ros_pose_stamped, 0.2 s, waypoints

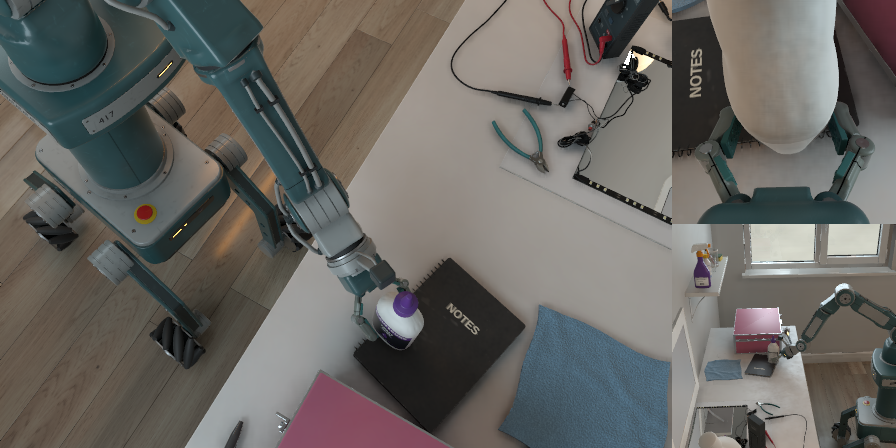R 693 2 798, 82 -16 -55, -19 -98 0, 60. Camera 740 -205 1578, -23 32 -92, 77 64 2
pose: {position: {x: 0.6928, y: 0.0022, z: 0.7982}, orientation: {x: 0.876, y: -0.085, z: 0.473, w: 0.046}}
gripper: {position: 0.0601}

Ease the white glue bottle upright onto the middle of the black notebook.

pose: {position: {x: 0.6947, y: 0.0015, z: 0.7964}, orientation: {x: 0.875, y: -0.085, z: 0.475, w: 0.046}}
gripper: {position: 0.0592}
